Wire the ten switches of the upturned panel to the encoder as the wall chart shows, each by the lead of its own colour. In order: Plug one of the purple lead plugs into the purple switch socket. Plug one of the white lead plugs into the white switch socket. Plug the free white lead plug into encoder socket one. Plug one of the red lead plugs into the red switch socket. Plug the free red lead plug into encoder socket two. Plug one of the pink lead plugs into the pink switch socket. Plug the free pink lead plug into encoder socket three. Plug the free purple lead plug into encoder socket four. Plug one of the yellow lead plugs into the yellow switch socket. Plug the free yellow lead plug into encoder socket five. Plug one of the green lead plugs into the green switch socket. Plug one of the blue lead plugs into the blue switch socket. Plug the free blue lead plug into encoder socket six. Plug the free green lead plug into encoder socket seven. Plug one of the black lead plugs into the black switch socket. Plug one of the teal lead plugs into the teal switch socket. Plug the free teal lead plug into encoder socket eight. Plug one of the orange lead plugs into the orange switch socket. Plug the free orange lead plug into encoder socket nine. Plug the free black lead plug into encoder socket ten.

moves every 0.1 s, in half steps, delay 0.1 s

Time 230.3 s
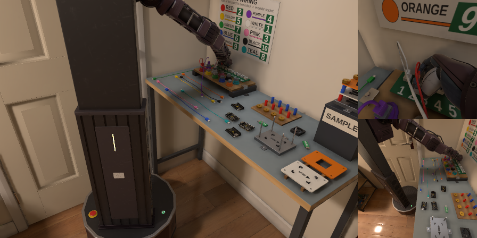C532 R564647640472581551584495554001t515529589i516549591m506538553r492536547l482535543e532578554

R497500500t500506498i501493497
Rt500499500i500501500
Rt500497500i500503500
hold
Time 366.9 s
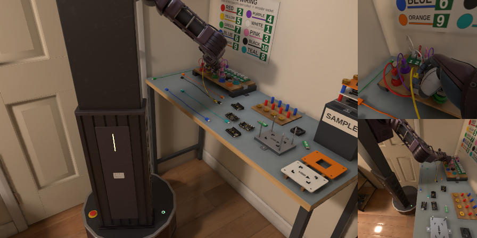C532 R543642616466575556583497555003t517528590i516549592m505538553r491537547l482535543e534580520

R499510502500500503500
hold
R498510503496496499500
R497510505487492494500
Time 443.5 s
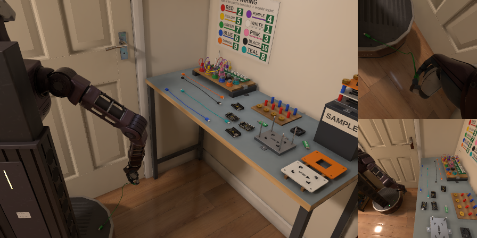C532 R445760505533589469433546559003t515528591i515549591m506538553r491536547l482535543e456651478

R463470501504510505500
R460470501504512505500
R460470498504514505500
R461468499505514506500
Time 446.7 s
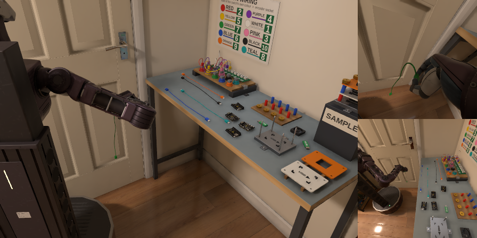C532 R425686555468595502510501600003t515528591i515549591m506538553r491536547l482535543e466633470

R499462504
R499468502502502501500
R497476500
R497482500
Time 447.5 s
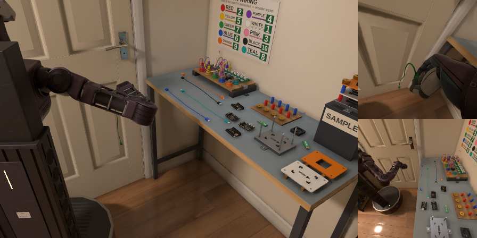C532 R424676556466594505513500599003t515528591i515549591m506538553r491536547l482535543e467630471

hold
hold
Rt501519487
hold
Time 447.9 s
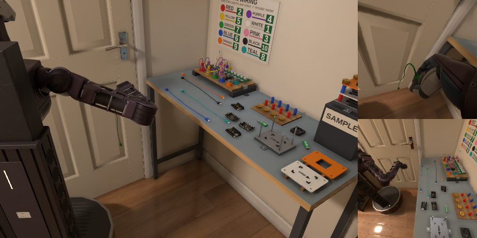C532 R424676556466594505513500599003t515528591i515549591m506538553r491536547l482535543e467630471

hold
hold
hold
hold
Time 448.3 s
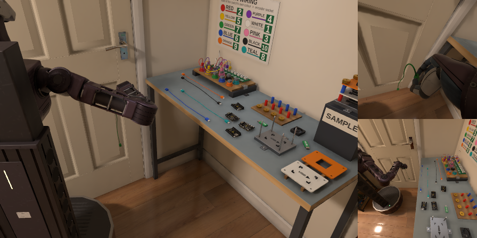C532 R424676556466594505513500599003t515528591i515549592m506538553r491536547l482535543e467630471

hold
hold
hold
hold
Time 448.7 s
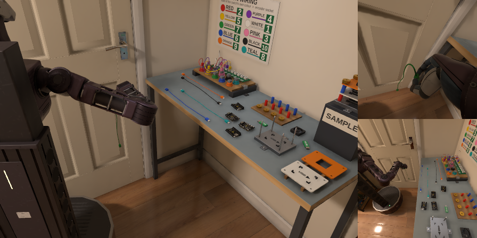C532 R424676556466594505513500599003t515528591i515549592m506538553r491536547l482535543e467630471

hold
hold
hold
hold
hold
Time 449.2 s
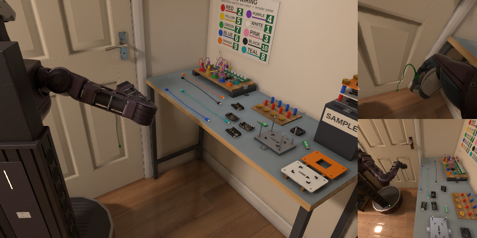C532 R424676556466594505513500599003t515528591i515549592m506538553r491536547l482535543e467630471

hold
hold
hold
hold
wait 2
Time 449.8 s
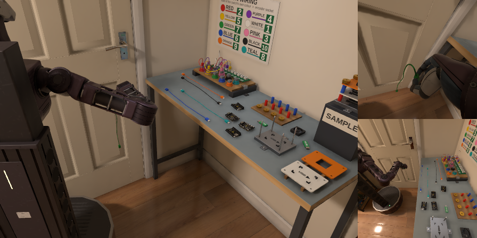C532 R424676556466594505513500599003t515528591i515549592m506538553r491536547l482535543e467630471

hold
hold
hold
hold
hold
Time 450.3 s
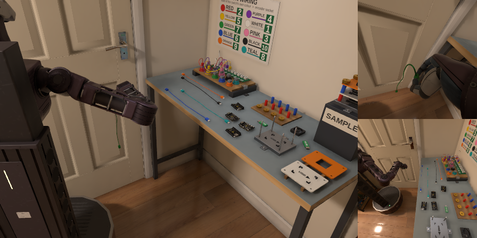C532 R424676556466594505513500599003t515528591i515549592m506538553r491536547l482535543e467630471

hold
hold
hold
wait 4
R497496500
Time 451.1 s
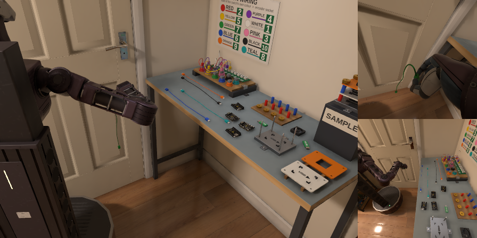C532 R424676556466594505513500599003t515528591i515549592m506538553r491536547l482535543e467630471

R497488500e502486501
R498482499e502476501
R498474499e500470500
R500470500e500468500
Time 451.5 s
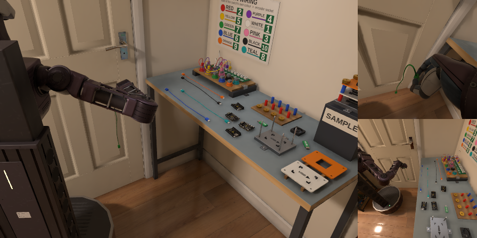C532 R424673556466594505513500599003t515528591i515549592m506538553r491536547l482535543e467628471

R499462502e500464500
R497456500e500460500
R497450500e500456500
R497450500e500454500
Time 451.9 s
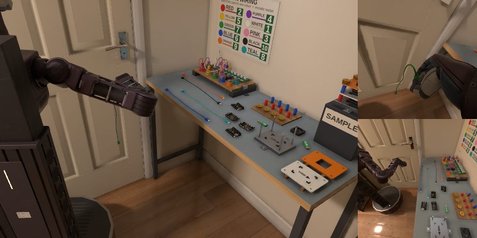C532 R424665556466594505513500599003t515528591i515549592m506538553r491536547l482535543e467621471

R497450500e500452500
R497452500e500452500
R498454499e500454500
R498456499e500456500
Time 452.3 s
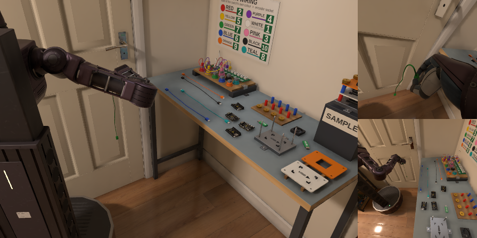C532 R424655556466594505513500599003t515528591i515549592m506538553r491536547l482535543e467611471

R497458500e500458500
R499458502e500458500
R499460502e500460500
R497460500e498460499
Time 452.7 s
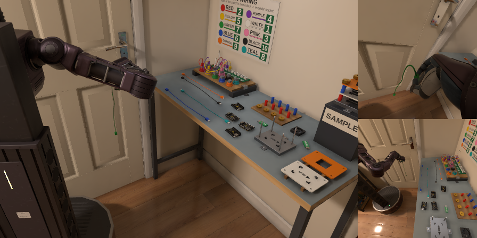C532 R425646556466594505513500599003t515528591i515549592m506538553r491536547l482535543e468602471

R497456500e498458499
R498452499e500452500
R498456499e500456500
R497460500e500460500
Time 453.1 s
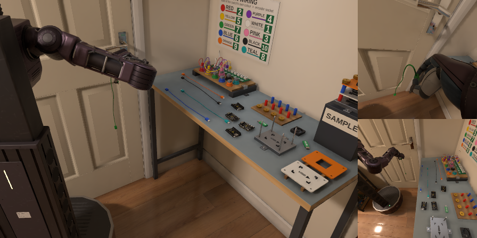C532 R425637556466594505513500599003t515528591i515549592m506538553r491536547l482535543e468594471

R499460502e500460500
R497462500e500460500
R497462500e498462499
R497454500e500458500
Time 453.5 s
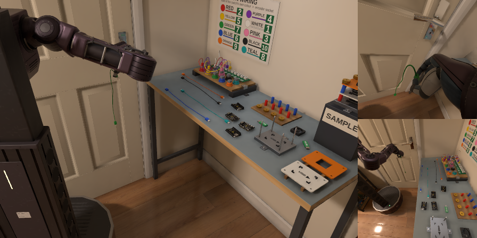C532 R424629556466594505513500599003t515528591i515549592m506538553r491536547l482535543e468586471

R497456500e500458500
R497458500e500458500
R497460500e498458499
R498456499e500454500
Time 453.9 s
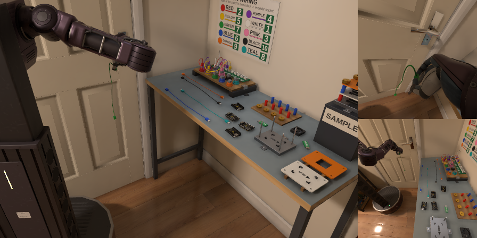C532 R424621556466594505513500599003t515528591i515549592m506538553r491536547l482535543e468577471

R497458500e500458500
R499458502e500460500
R499460502e498462499
R497456500e500458500
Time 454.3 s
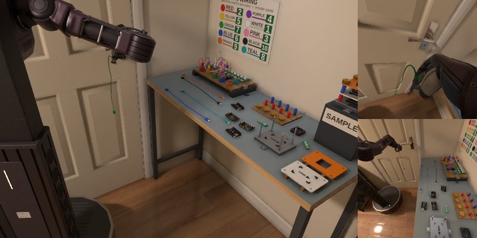C532 R425612556466594505513500599003t515528591i515549592m506538553r491536547l482535543e468569471

R497460500e500458500
R497458500e500456500
R497456500e498456499
R497450500e500452500
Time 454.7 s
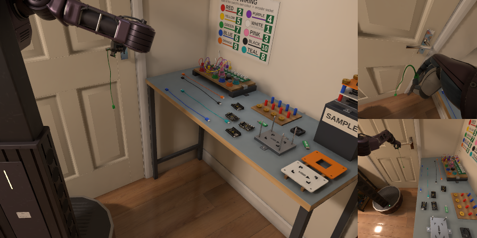C532 R425604556466594505513500599003t515528591i515549592m506538553r491536547l482535543e468560471

R497456500e500456500
R497460500e500458500
R497458500t503518488i504483489e498458499
R497452500e501454498
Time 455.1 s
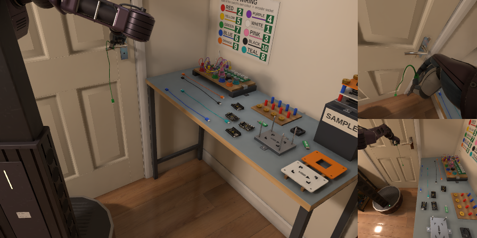C532 R424595556466594505513500599003t515528591i515549592m506538553r491536547l482535543e468551471

R497456500e500458500
R497460500e500458500
R497458500e498458499
R497456500e498454499
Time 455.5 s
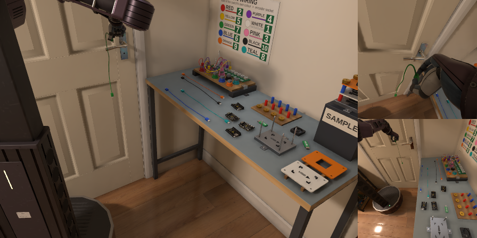C532 R424586556466594505513500599003t516528591i515549592m506538553r491536547l482535543e468543471

R497458500e498454499
R497462500e498454499
R497470500e498464499
R499478502e500474500
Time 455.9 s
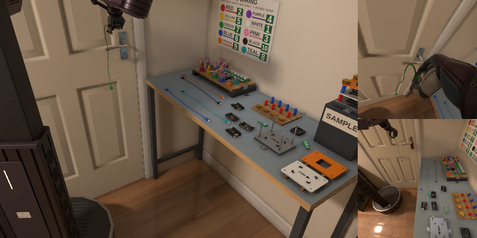C532 R424578556466594505513500599003t516528591i515549592m506538553r491536547l482535543e467534471

R499484502e500484500
hold
R497494500
hold
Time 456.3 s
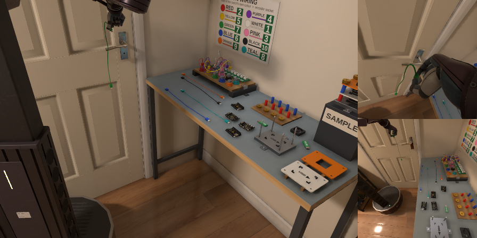C532 R425576556466594505513500599003t516528591i515549592m506538553r491536547l482535543e467530471

hold
hold
B500499500
B503495500
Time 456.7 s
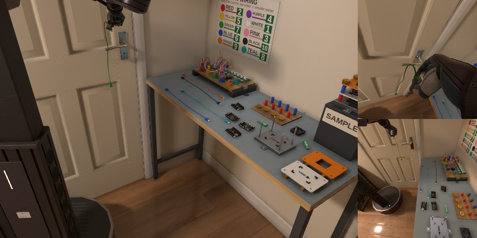C532 R425575556466594505513500599003t516528591i515549592m506538553r491536547l482535543e467530471

B508488500
B514479500
B519471500
B524463500
